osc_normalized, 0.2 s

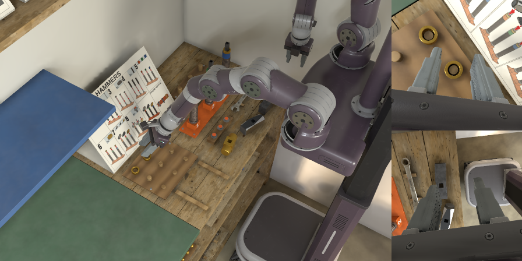R 257 -282 256, 0 -16 -99, -100 -8 1, 46. L 597 276 75, 42 42 -80, 70 -71 0, 41. Base. Camera -85 1026 1452, 32 -53 -79, -85 -53 1

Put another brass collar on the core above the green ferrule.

[0.000, 0.000, 0.000, 0.000, 0.000, 0.000, 0.02, 0.004, -0.011, -0.125, 0.000, 0.000, 0.000, 0.12, 0.000, 0.000, 0.000]
